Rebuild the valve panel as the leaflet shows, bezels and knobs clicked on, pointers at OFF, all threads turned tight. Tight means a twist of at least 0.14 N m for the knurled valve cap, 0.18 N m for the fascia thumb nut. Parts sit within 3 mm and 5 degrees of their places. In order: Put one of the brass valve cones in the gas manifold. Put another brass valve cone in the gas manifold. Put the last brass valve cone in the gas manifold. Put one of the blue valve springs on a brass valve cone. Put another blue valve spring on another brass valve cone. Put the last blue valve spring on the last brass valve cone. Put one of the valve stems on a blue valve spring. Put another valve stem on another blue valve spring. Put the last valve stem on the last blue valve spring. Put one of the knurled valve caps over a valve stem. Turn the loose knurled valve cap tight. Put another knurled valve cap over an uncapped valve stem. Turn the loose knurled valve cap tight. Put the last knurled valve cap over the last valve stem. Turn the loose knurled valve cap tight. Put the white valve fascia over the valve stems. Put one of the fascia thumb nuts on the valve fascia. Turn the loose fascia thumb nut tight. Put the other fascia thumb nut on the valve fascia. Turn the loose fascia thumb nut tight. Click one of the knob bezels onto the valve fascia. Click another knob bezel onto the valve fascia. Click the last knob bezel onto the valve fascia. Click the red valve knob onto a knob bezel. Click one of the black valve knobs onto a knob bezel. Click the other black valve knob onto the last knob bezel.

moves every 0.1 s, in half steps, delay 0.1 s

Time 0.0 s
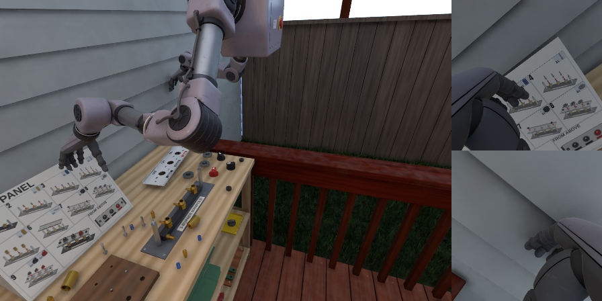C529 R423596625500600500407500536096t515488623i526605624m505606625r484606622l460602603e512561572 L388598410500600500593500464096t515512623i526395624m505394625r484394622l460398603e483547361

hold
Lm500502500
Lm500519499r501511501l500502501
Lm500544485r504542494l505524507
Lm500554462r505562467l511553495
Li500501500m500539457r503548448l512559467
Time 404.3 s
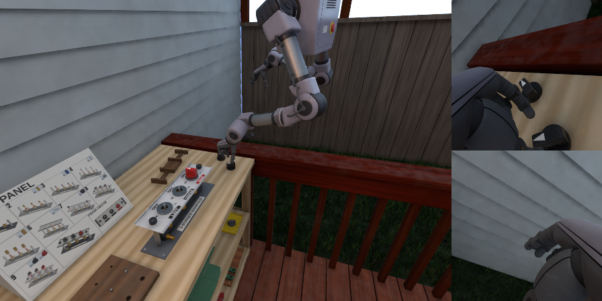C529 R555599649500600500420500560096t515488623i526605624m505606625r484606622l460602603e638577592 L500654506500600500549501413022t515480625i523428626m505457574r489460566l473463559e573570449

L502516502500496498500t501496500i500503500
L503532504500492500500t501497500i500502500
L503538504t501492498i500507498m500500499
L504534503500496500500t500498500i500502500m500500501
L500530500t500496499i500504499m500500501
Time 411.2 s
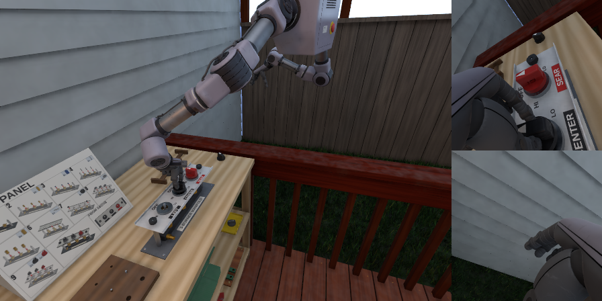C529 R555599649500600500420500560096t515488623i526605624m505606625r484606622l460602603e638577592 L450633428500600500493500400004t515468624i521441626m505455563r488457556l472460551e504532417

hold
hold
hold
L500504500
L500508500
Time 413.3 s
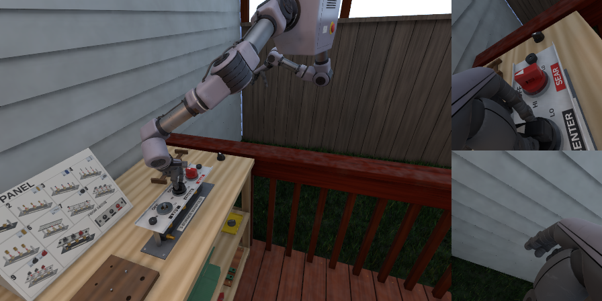C529 R555599649500600500420500560096t515488623i526605624m505606625r484606622l460602603e638577592 L451634428500600500493500400004t512467624i521442626m505455563r488457556l472460551e504533417

L498494498500482500500
L498496498500486500500
hold
hold
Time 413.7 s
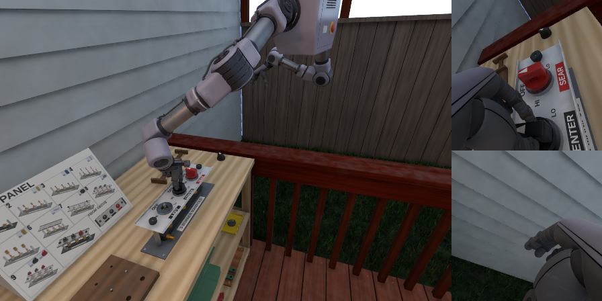C529 R555599650500600500420500560096t515488623i526605624m505606625r484606622l460602603e638577592 L451634428500600500501500400004t512467624i521442626m505455563r488457556l472460551e504531416

hold
L500494500t506483495i499517493
Lt502494499i500506498
Lt500501500i500499500
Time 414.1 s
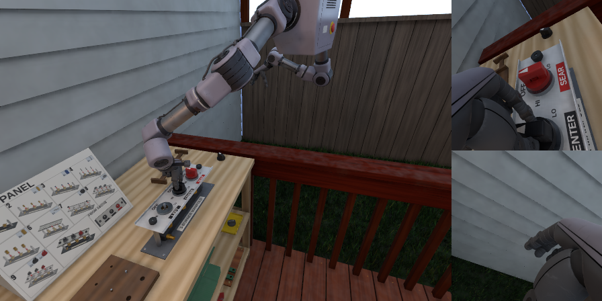C529 R555599650500600500420500560096t515488623i526605624m505606625r484606622l460602603e638577592 L451634428500600500501500400004t512467624i521442626m505455563r488457556l472460551e504531416

hold
L498496498i500499500
Lt500500499
L500498500t500502500i500498500
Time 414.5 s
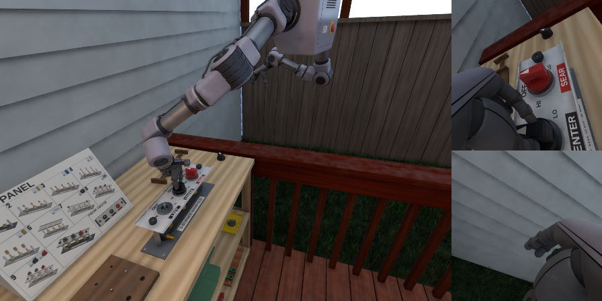C529 R555599649500600500420500560096t515488623i526605624m505606625r484606622l460602603e638577592 L451633428500600500501500400007t512470624i522440626m505455563r488457556l472460551e504530416

L500490500t502506500i501493499m500501503r500501503l500501502
L500470500t502509500i501490499m500501506r500501505l500501504
L500450502500502500500t502508500i501491500m500500506r500501505l500501504
L507442521500510500500m500500506r500501505l500501504
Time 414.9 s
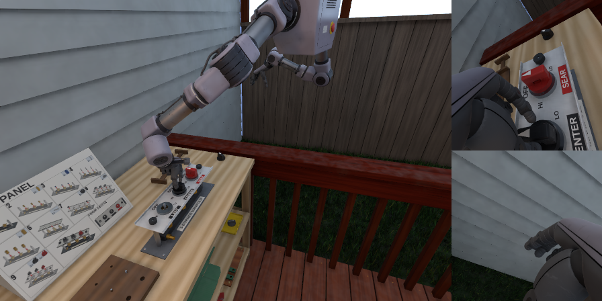C529 R555599649500600500420500560096t515488623i526605624m505606625r484606622l460602603e639577592 L451629428500600500501500400018t513477624i522431625m505456567r488458560l472461554e501521414

L516452549500516500500t501501500m500500506r500501504l500501504
L528478578500520500500t501500500r500501504l500501503
L536502594502520498500l500501502
L541514600502520498500r500501501
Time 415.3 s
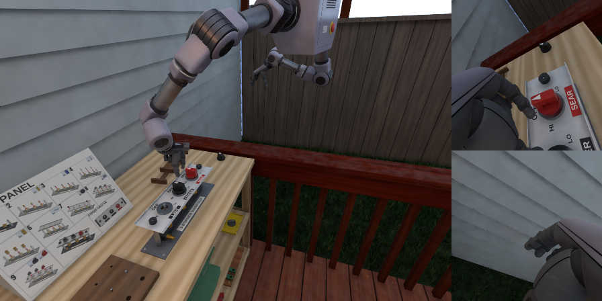C529 R555599649500600500420500560096t515488623i526605624m505606625r484606622l460602603e638577592 L454622439499600499490499401022t515479624i523428626m505456574r489459565l473462559e492506417

L539516602502522498500
L537516602500522500500
L537518600500520500500
L537518602502520500500
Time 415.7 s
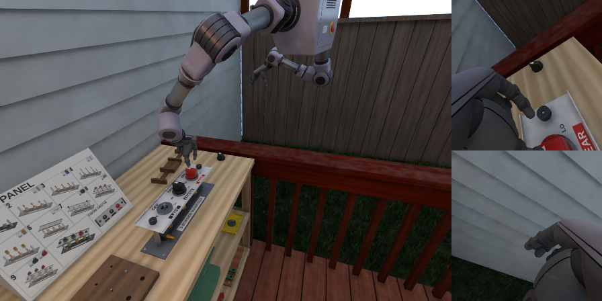C529 R555599649500600500420500560096t515488623i526605624m505606625r484606622l460602603e638577592 L462625457501600500477500403022t515479624i523428626m505456574r489460566l473462559e497512414

L535518602502520502500
L535516602500520502500
L535516602500520502500
L535518602500520502500
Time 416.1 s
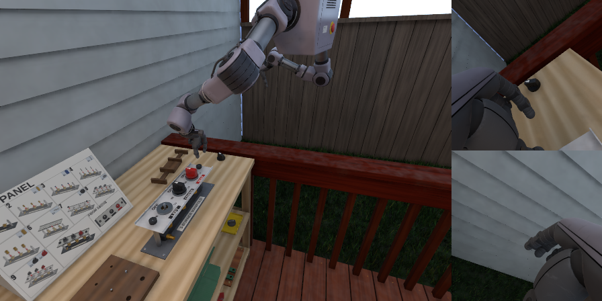C529 R555599649500600500420500560096t515488623i526605624m505606625r484606622l460602603e638577592 L470628481500600500461501408022t515479624i523428626m505456574r489460566l473462559e514542418

L535518602500520500500
L535516602498520500500
L537516600500520500500
L539518602500520500500
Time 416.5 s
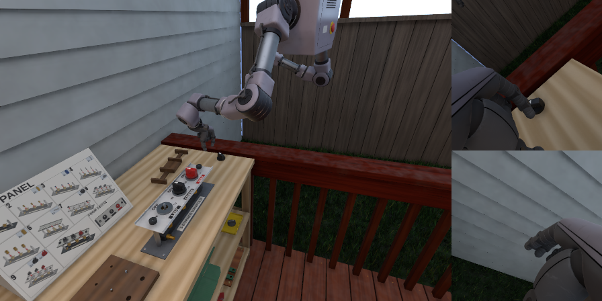C529 R555599649500600500420500560096t515488623i526605624m505606625r484606622l460602603e638577592 L477632501500600500449500414022t515479624i523428626m505456574r489460566l473462559e525567438

L539520602500522500500
L535524600500522500500
L532534591500522500500
L527560572498524500500
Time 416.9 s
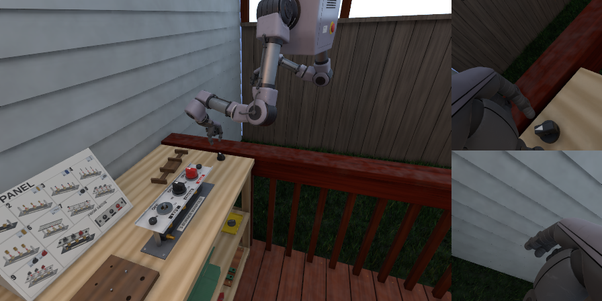C529 R555599650500600500420500560096t515488623i526605624m505606625r484606622l460602603e638577592 L484635520500600501438500422022t515479624i523428626m505456574r489460566l473462559e533579459

L519580551500524500500
L511580526500520500500
L503562506500512502500
L500534498500506502500
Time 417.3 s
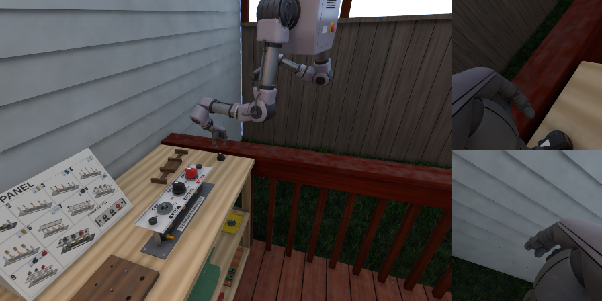C529 R555599650500600500420500560096t515488623i526605624m505606625r484606622l460602603e638577592 L488651531501600500425501434022t515479624i523428626m505456574r489460566l473462559e535583482

L500512498
hold
hold
hold
L499516504500484500500t500499500i500502500
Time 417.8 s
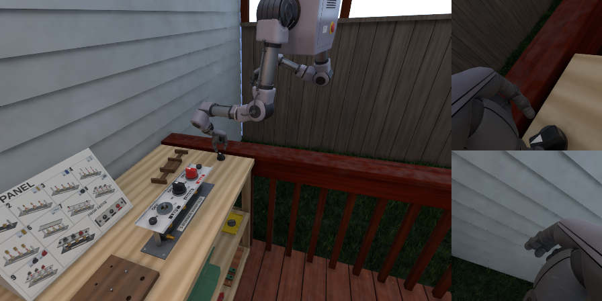C529 R555599649500600500420500560096t515488623i526605624m505606625r484606622l460602603e638577592 L488654531500600500424500435022t515479624i523428626m505456574r489460566l473462559e535583482

L501532506500472500500t500495500i499506500
L503540504500474500500
L502534502500486500500t500496500i499506500
L500530502500494500500t500496500i499506500
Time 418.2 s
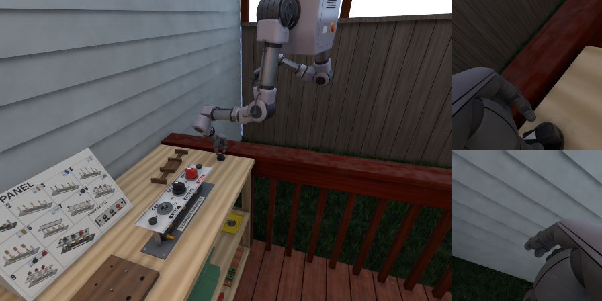C529 R555599649500600500420500560096t515488623i526605624m505606625r484606622l460602603e638577592 L488661532500600500435500424014t515474624i522434626m505456574r489460566l473462559e535583482

L500528502i499506500
L500518500t500496500i499506500
Lt500496500i499506500
Lt500499500i499506499
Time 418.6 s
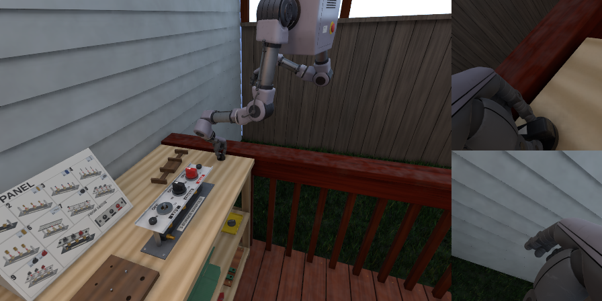C529 R555599649500600500420500560096t515488623i526605624m505606625r484606622l460602603e638577592 L488664532501600500436500423008t515471624i521441626m505456574r489460566l473462559e534583483

Lt501496499i500506498
Lt502487497i499512495m500500498r500500498l500500498
L500496500t502479493i498518491m500500497r500500497
L500472500t502478492i498520490m500500497r500500497l500500497
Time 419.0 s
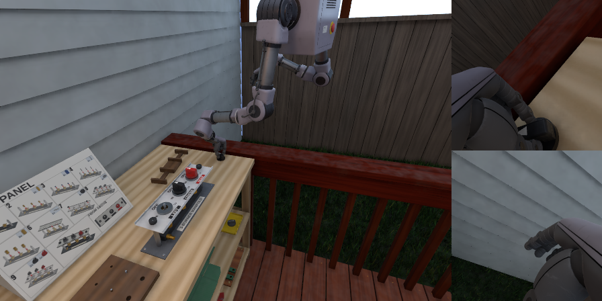C529 R555599649500600500420500560096t515488623i526605624m505606625r484606622l460602603e638577592 L488665532500600500436500423006t514471624i521443626m505456573r489460564l473462558e534583483

L500442500500498500500t503478493i498521491m500500497r500500497
L500414500500494500500t505479493m500500497r500500497l500500498
L498398498500488500500t506479493m500500497r500500497l500500498
L494392481500486500500t507479493i498521490m500500497r500499497l500500498
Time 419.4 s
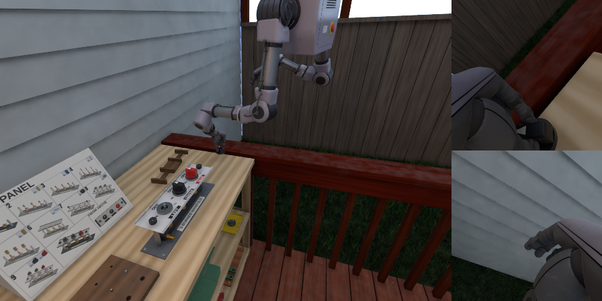C529 R555599649500600500420500560096t515488623i526605624m505606625r484606622l460602603e638577592 L488648532499600500439500421004t512469624i521444626m505456568r489460560l473462555e539583477

L487402460500484498500
L477428430500484498500m500500497r500499498l500499498
L468452407500484498500
L466472393500486498500
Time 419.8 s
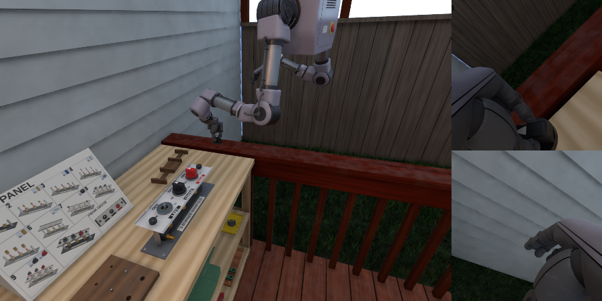C529 R555599649500600500420500560096t515488623i526605624m505606625r484606622l460602603e639577592 L484633519500600500448500414004t513469624i521444626m505456565r488459557l473462553e535578455

L464480390500486500500m500499498r500499499l500499499
L464484390500486500500
L464484392500486500500
L462484390500486500500t507478493r500499499l500499499
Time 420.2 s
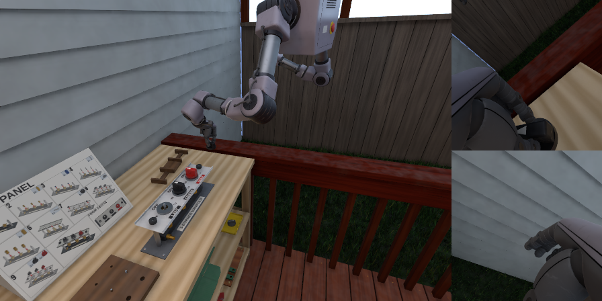C529 R555599649500600500420500560096t515488623i526605624m505606625r484606622l460602603e639577592 L477629497500600500457500410005t513469624i521444626m505455563r488458556l472461552e522557427

L464484390502488500500
L465484388500488500500
L464482390500486500500
L464482392500486498500
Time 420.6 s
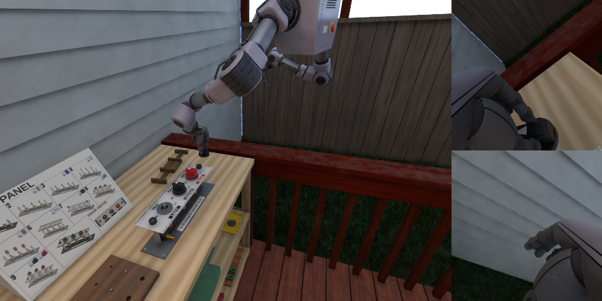C529 R555599649500600500420500560096t515488623i526605624m505606625r484606622l460602603e639577592 L470626474500600500466500406005t514470624i521444626m505455563r488457556l472460551e506525413

L462482392500486498500
L462482392500486500500
L462480394500486500500
L462480394500486500500
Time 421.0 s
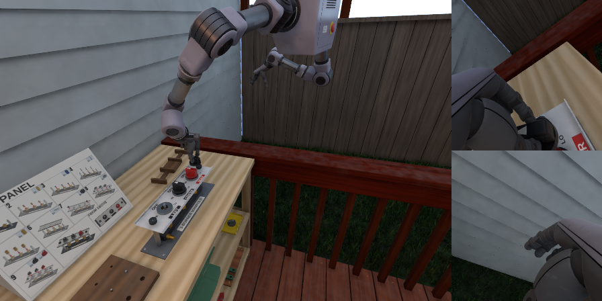C529 R555599649500600500420500560096t515488623i526605624m505606625r484606622l460602603e639577592 L462622452500600500475499403005t514470624i521444626m505455563r488457556l472460551e490504418

L464480394502486498500
L464482392500486500500
L469486399500488500500
L475500418500488500500
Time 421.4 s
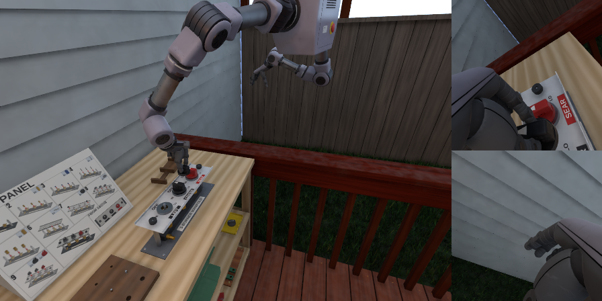C529 R555599649500600500420500560096t515488623i526605624m505606625r484606622l460602603e639577592 L455619433499600500483500401005t514470624i521444626m505455563r488457556l472460551e490504418

L485518448500490498500
L493522475
hold
hold
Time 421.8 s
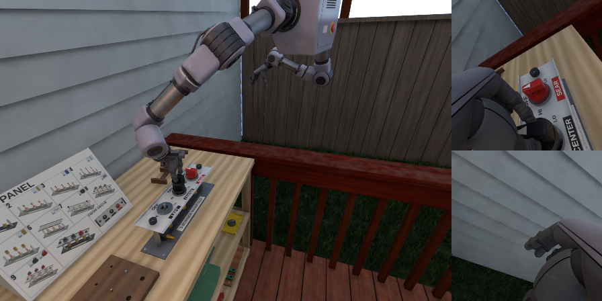C529 R555599649500600500420500560096t515488623i526605624m505606625r484606622l460602603e639577592 L452621423500600501489501401005t514470624i521444626m505455563r488457556l472460551e498516414

hold
B500501500
B502509500
B505524500
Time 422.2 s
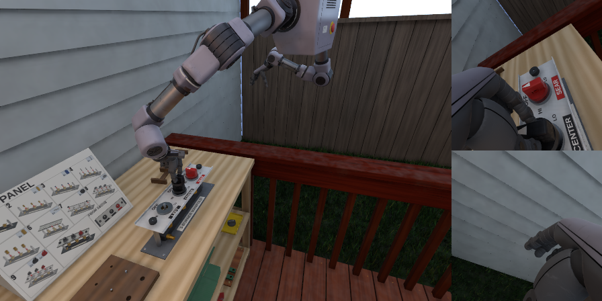C529 R555599649500600500420500560096t515488623i526605624m505606625r484606622l460602603e638577592 L452622423500600500489500401005t514470624i521444626m505455563r488457556l472460551e498515414

B507540500
B508548500
B508545500
Lt507478492 B507534500
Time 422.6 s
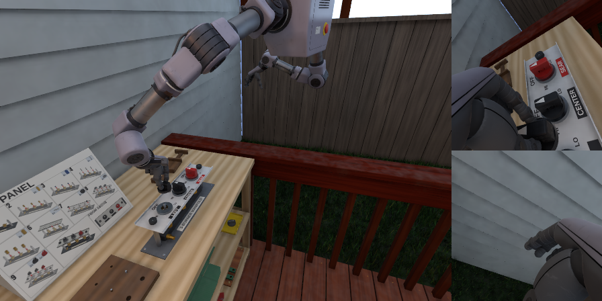C529 R541599636500600500420500560096t515488623i526605624m505606625r484606622l460602603e625577579 L438621410500600500489500401005t514470624i521444626m505455563r488457556l472460551e485515402

B504517500
hold
hold
hold
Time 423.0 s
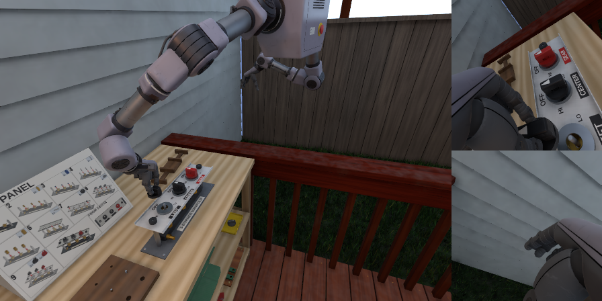C529 R539599634500600500420500560096t515488623i526605624m505606625r484606622l460602603e621577577 L435622408500600500489501401005t516470624i521443626m505455563r488457556l472460551e481515399

hold
hold
hold
L500514500
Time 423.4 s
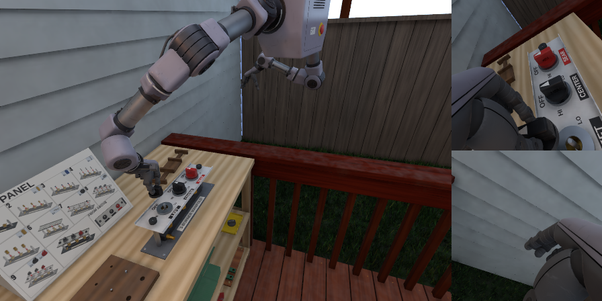C529 R539599634500600500420500560096t515488623i526605624m505606625r484606622l460602603e622577577 L435621408500600500489500401005t516470624i521443626m505455563r488457556l472460551e482515399

L500530500
L502538502
L502534502t503478493
L500520500
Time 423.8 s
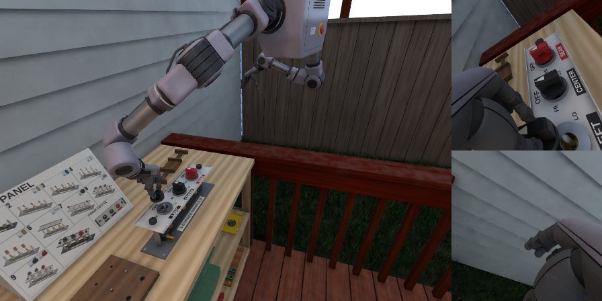C529 R539599634500600500420500560096t515488623i526605624m505606625r484606622l460602603e622577577 L435627408500600501489501401005t516470624i521443626m505455563r488457556l472460551e485523399

L500508500
hold
hold
L511500493498496502500
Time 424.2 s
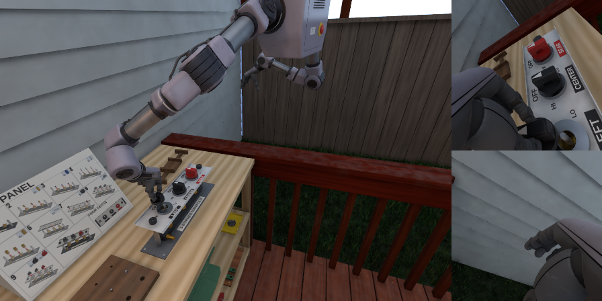C529 R538599634500600500420500560096t515488623i526605624m505606625r484606622l460602603e622577577 L435629408500600500489500401005t514470624i521444626m505455563r488457556l472460551e486527400

L522502489500492502500
L528502486500492500500
L526502487500494500500
L517502492500496500500
